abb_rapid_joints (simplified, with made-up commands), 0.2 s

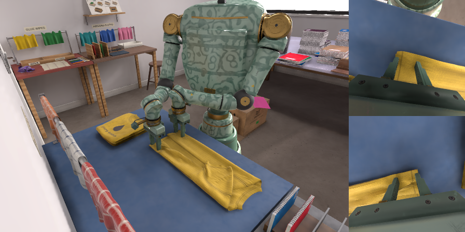R joints 23 3 -23 88 143 128 -2, 439 -142 777, 0 -1 -100, -35 -93 1, 42. L joints 28 -8 -67 83 60 -122 91, 297 -94 776, 0 -1 -100, 35 94 -1, 42. Torso joints 364. Base. Camera 1046 356 1376, -73 -46 -50, -51 86 -4
T_ROB_R: MoveAbsJ [22.5,3.3,-22.7,87.8,143.4,127.8,-1.9], v10, fine, tool0;
T_ROB_R: g_MoveTo 41.9;
T_ROB_L: MoveAbsJ [28.4,-7.8,-66.9,83.2,60.2,-122.2,90.8], v10, fine, tool0;
T_ROB_L: g_MoveTo 42.2;
Set_torso [364.3];
Set_base [0.0,0.0,0.0];

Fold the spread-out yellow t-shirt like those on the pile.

T_ROB_R: MoveAbsJ [22.3,3.0,-22.4,87.3,143.6,127.0,-1.8], v20, fine, tool0;
T_ROB_R: g_MoveTo 41.8;
T_ROB_L: MoveAbsJ [28.5,-7.8,-67.1,82.6,59.9,-121.5,90.4], v20, fine, tool0;
T_ROB_L: g_MoveTo 42.1;
